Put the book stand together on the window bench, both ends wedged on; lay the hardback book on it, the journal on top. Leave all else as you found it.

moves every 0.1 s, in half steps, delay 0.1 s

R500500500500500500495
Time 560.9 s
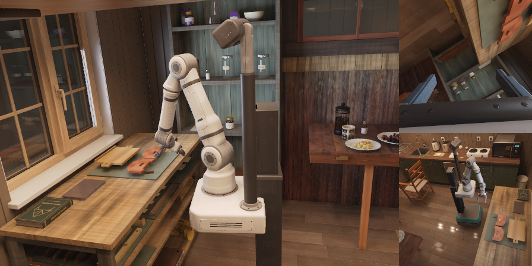C518 R455659683512558581419458542110e481541612

R495494498499498507500
R486486494496496518489
R478476493493494526500
R470468495493494531494
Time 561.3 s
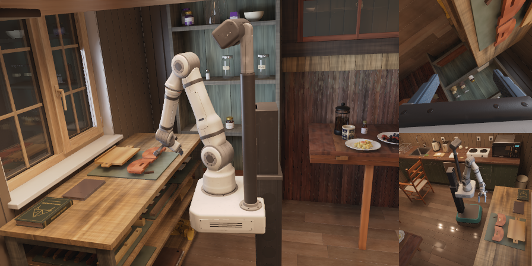C518 R453657682505560580422452541099e483540610

R467462497493494533500
R466458495491492534494
R470456491491492534500
R473454487488492533494
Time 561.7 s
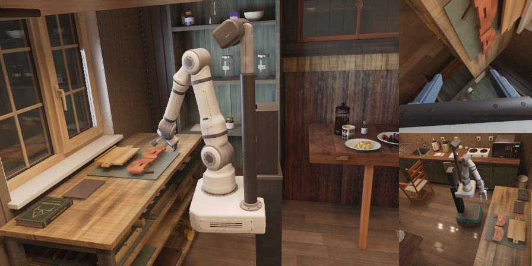C518 R446647681483564575436435541087e498535601

R476454483485492532500
R478454480484490531493
R483460473483490527500
R489464465479490525494
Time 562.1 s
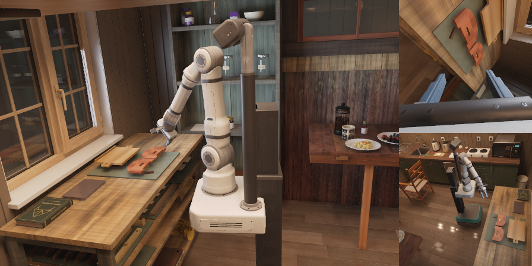C518 R441639677466566567447427544074e508534593

R496474457473490521500
R499482451471488518494
R501492445470488511500
R507504440466490504494
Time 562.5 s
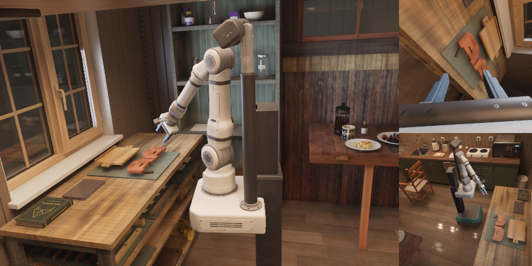C518 R441633667451571550454430554062e517534583

R514514436465490498500
R516518435465490494494
R510510436466490491500
R504496444468490490496
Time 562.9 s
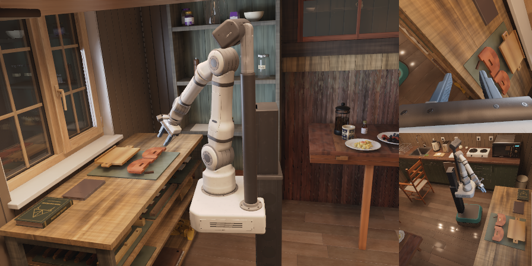C518 R444636653450582527448447566050e521535578

R501486454472490490500
R498484467478490489500
R499488480486494491500
R498494492
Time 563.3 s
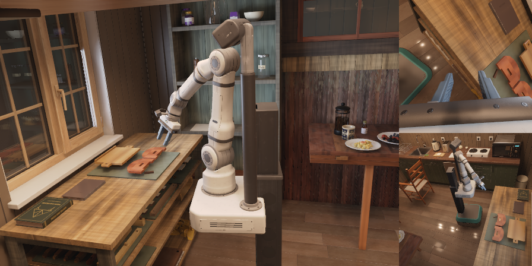C518 R444634644456589508439464571046e522535577

hold
R500500500
hold
B500500498
B500500494
B500500486
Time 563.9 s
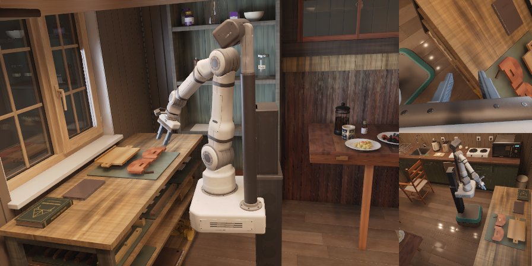C518 R444633644456590507439465571046e522535577

B500500476
B500500466
R501500502 B500500457
B500500449
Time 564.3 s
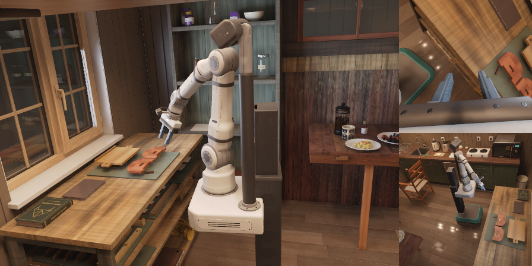C518 R447633648457590509443465574046e521535577

B500500440
B500501432
B500501424
R501500502 B500501416
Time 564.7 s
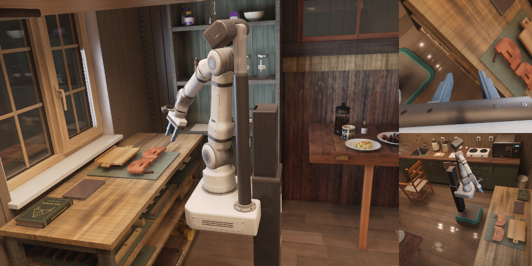C518 R455633657458590514452465580046e520535578

B500501410
B499502404
B500501398
B500502392
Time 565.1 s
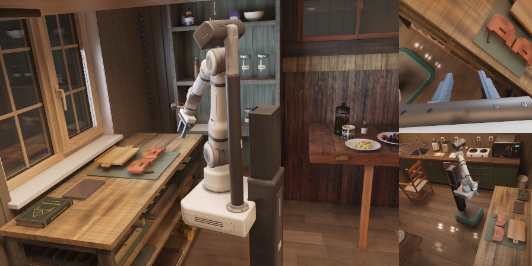C518 R471633671462590523470465589046e518535580

B500503389
B499503384
B501502381
B501503380
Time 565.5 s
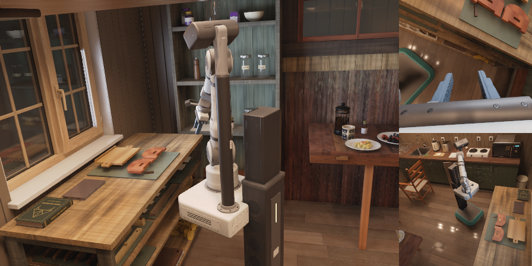C518 R490633681468590530489465593046e517535582

B499506381
B501503383
R503502505 B503502382
B499507385
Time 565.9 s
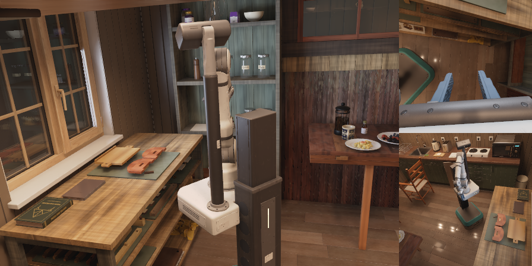C518 R517633688477590538514465593046e516535585

B498506390
B501501397
B499504397
B498506400
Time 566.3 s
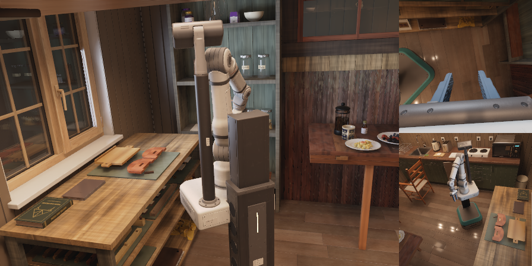C518 R546634686488590542541466585046e515535588

B501501409
B501503411
B500507418
B502503426
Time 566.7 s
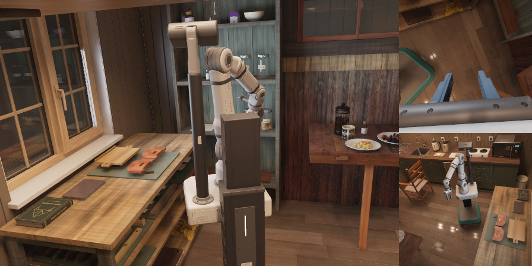C518 R563634679497590544556465575046e515535589

R506504508498500501500 B503503428
B501506434
B502505440
B503503446
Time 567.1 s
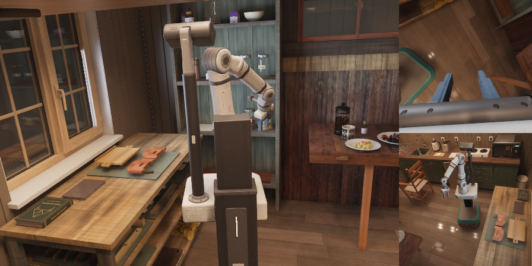C518 R578633671505590544568465564046e516535591

B503505452
B503505459
R497498499 B502505465
B501506473
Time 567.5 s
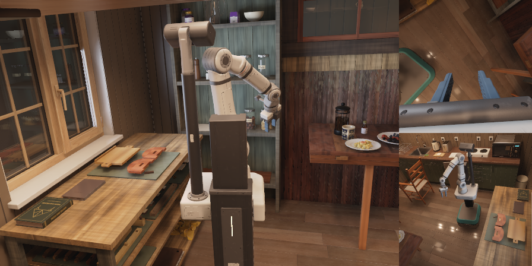C518 R586633667508590543573465559046e516535592

R497500499
R498500501 B505505488
B510505492
B516505493
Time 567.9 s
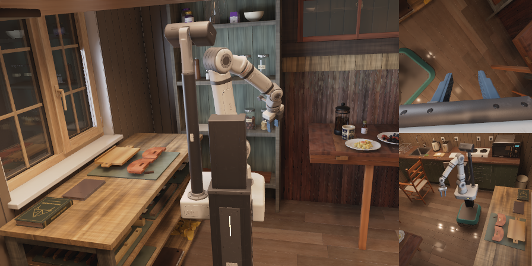C518 R587633667509590543574465557046e517535593

B522505493
B529505493
B535504491
B540503490
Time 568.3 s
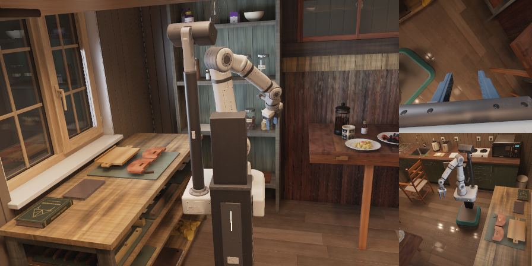C518 R589633680509590543574465558046e519535606

B544503490
B548503490
B552502491
B555502491
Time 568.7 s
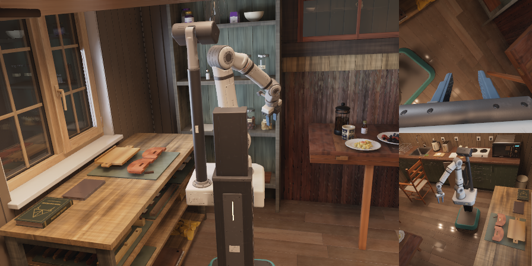C518 R592633697509590543574465558046e521535620

B557501492
B558501493
B558501493
B557500494
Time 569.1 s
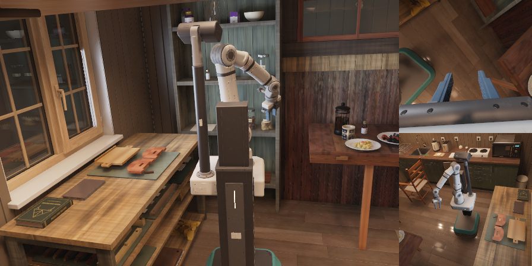C518 R596633722508590543574465558046e525535644

B555500495
B553500495
B550500496
B546500496
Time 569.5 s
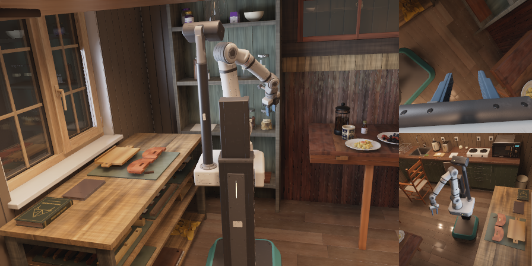C518 R600633745508590543574465558046e530535668

B542500497
B537500497
B531499497
B525499498
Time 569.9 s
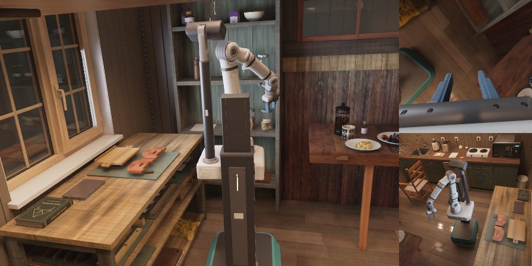C518 R603633762508590543574465558046e533535686

B519499498
B512499498
hold
B502499501
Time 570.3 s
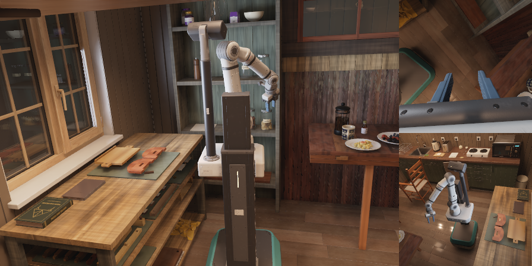C518 R604633769508590543574465558046e535535694

B502499507
B503499516
B504500529
R498500501 B505500541
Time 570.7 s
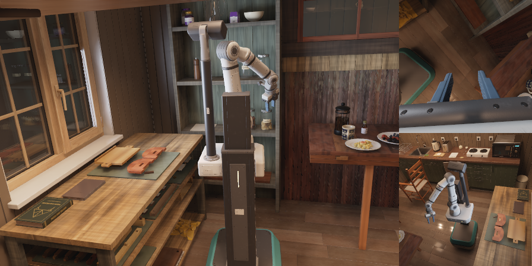C518 R604633771508590543573465559046e535535695

B507500551
R498500501500498500500 B508500559
B509500567
B510500576
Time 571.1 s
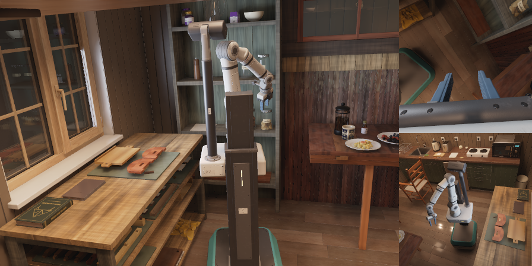C518 R593633781502590544565465568046e534535697

R498500501 B512500584
B512500591
B513500599
B514500606
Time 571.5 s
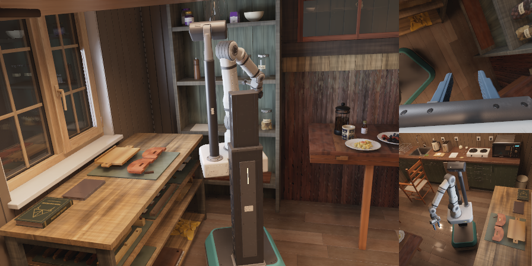C518 R579633791496590544554465577046e534535699

B515501612
B514499614
B514500619
B516503619
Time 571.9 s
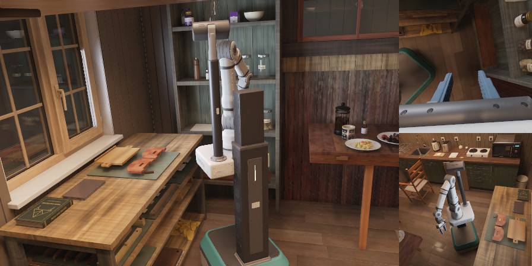C518 R556633802485590541535465587046e533535703

R490502503 B515500619
B515500622
B518504619
B515500612
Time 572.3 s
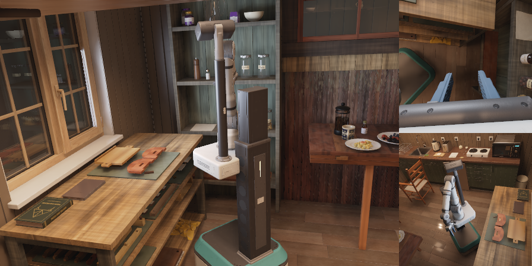C518 R525633808474590536510465593046e530535705

B513497610
B516503605
B514501601
B511497596
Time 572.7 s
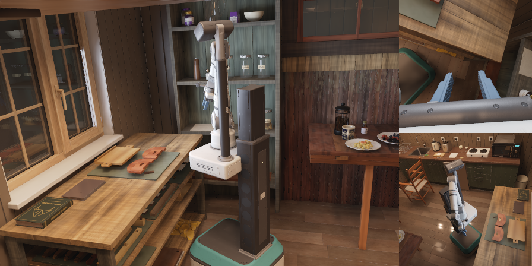C518 R495634805468590529487465593046e526535707

B513502592
R487500496 B513502587
R497500499 B510498578
B510500574
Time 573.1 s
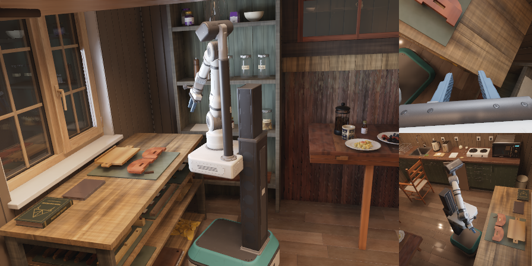C518 R475633799462590522469465588046e524535709

B509502567
B506499558
B506500551
R500500500 B505501543
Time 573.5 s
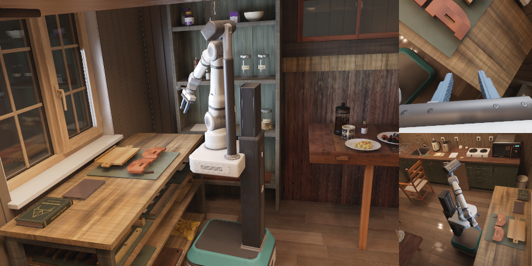C518 R464633793459590516457465584046e522535709

B503500533
B502500524
hold
R497500499
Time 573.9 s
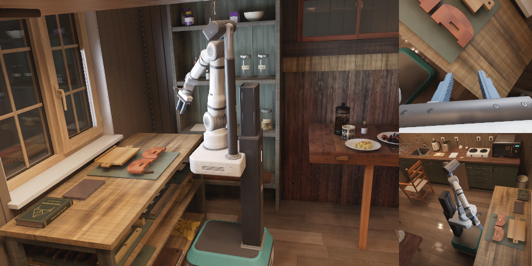C518 R457633789458590514452465581046e521535709

R504500503500502500500
hold
hold
hold
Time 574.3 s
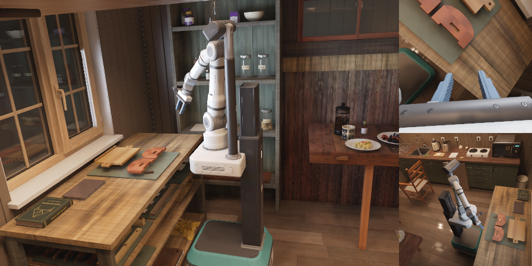C518 R457633788459590514452465581046e522535709

hold
hold
hold
hold
R491512500487502498500 B500500500
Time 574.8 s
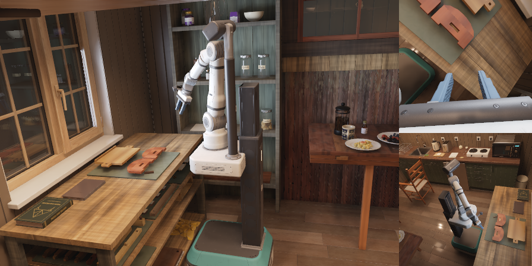C518 R457633788459590514452465581046e522535709

R481524503477502494500
R472534508469504492500
R469536505466504491500
R469536505466504491500
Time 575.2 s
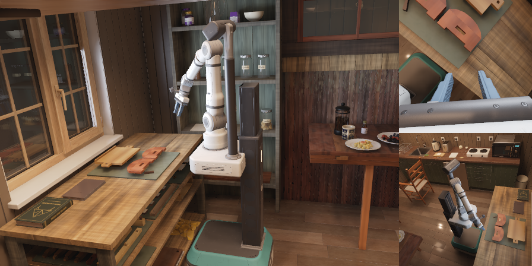C518 R453639789463593498453483587046e515534720

R469538505466506491500
R469538505465506489500
R467536506465506489500
R466538509465506489500
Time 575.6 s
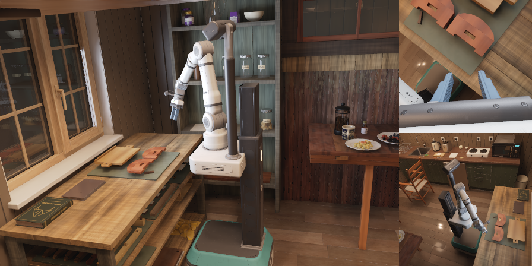C518 R445648790471592473457513589046e500537744

R466538509467506488500
R466540509466506486500
R463540508466506486500
R463542511468504485500
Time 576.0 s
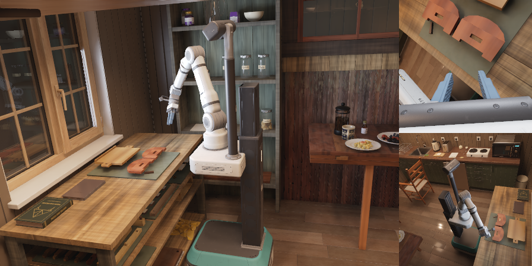C518 R437657792478584451463540584046e488545763

R463542511469504484500
R461544511468504483500
R459544512468504483500
R456548514468504483500
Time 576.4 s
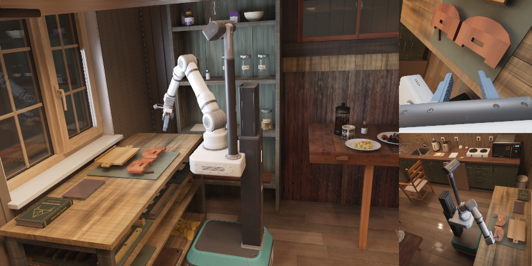C518 R430666794486574434471560574046e478556775

R454550515469502480500
R452552516471500479500
R448554518471500479500
R445560520471500479500
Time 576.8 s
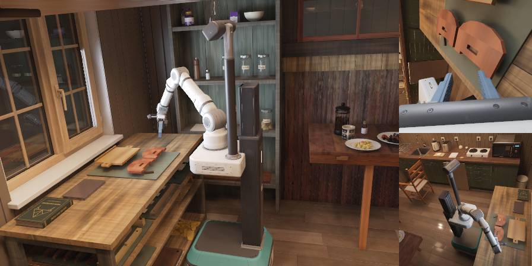C518 R418678798497557418484581556046e461582792

R445564520473496478500
R464556512478496480500
R484542504485498485500
R496522500492500493500
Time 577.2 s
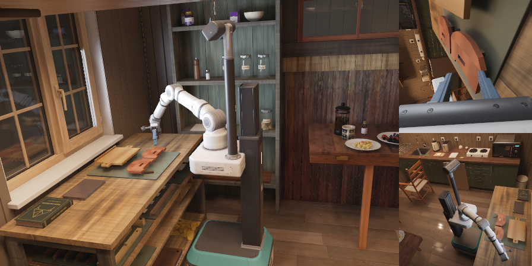C518 R410690801507542409496591542046e452606798

hold
R500500500
hold
hold
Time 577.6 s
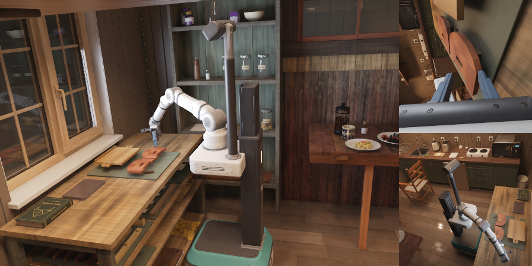C518 R410691801507541409497591541046e451608798

hold
R502512490
R502524483
R502528478499502498500
R503526476
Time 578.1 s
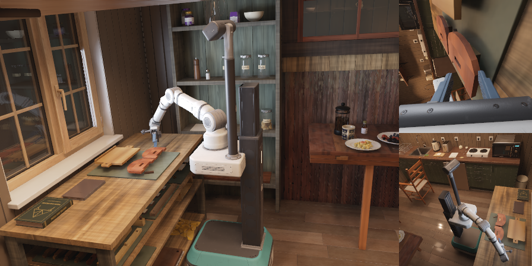C518 R410694799507541409497591540046e451609798

R504518478
R503510480
R501504481
R501502481500500500460
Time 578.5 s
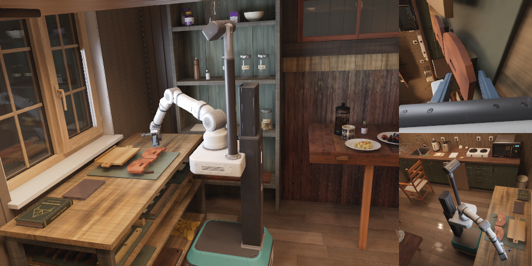C518 R411698794506540409497592540046e450608797

R501494488500500500460
R500488496500500500460
R499482498500500500467
R499478498
